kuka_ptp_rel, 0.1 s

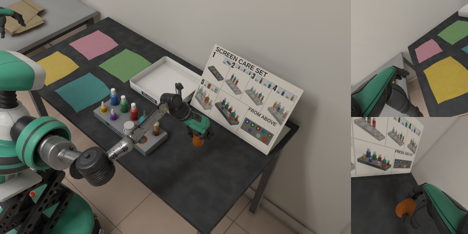R joints 44 114 -13 89 81 -77 57, 495 -639 118, 0 -1 -100, 48 -88 1, 35, tips 15 21 124, 24 71 125, 6 71 125, -10 42 57, -22 42 51. L joints 147 86 -74 111 94 -101 26, 469 382 215, 0 0 -100, -100 0 0, 96, tips 15 12 123, 21 -106 124, 4 -106 125, -13 -107 122, -28 -104 102. Torso joints 59. Base. Camera -216 -1005 1124, 55 37 -75, 56 -83 1

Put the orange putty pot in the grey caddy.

R: PTP_REL {A1 2.96, A2 2.26, A3 -2.63, A4 3.99, A5 1.02, A6 -0.66, A7 3.03}
R: GRIP(20.3)
L: PTP_REL {A1 0.08, A2 -0.06, A3 0.07, A4 -0.07, A5 0.02, A6 -0.09, A7 0.00}
